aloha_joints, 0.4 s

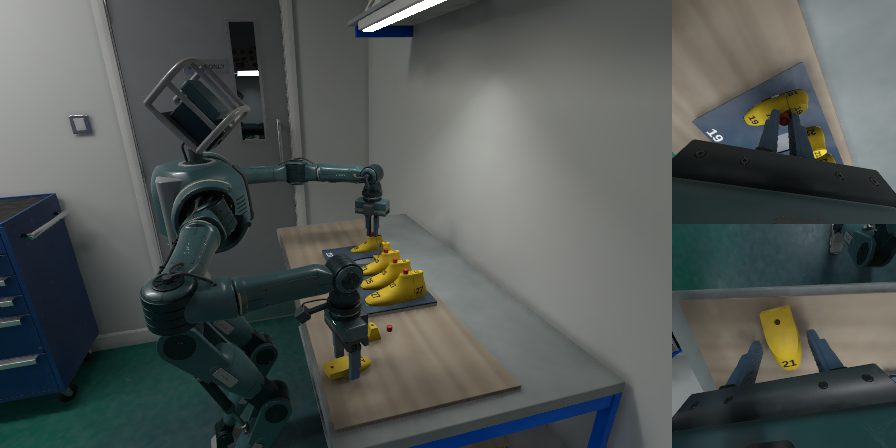R joints 111 109 -114 113 -98 88 -1, 274 -523 34, 0 0 -100, -10 99 0, 62. L joints 88 1 -84 52 -96 93 -85, 565 -6 88, 0 0 -100, 70 -71 0, 14. Torso joints 366. Base. Camera 69 -1115 579, 29 89 -35, 95 -32 -4
[1.529, 0.015, -1.463, 0.907, -1.671, 1.629, -1.476, 0.13, 1.930, 1.905, -1.991, 1.964, -1.713, 1.542, -0.014, 0.56, 0.366, 0.000, 0.000, 0.000]

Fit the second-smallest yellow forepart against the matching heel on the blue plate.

[1.528, 0.016, -1.463, 0.910, -1.672, 1.627, -1.474, 0.24, 1.922, 1.905, -2.004, 1.962, -1.719, 1.520, -0.014, 0.30, 0.366, 0.000, 0.000, 0.000]
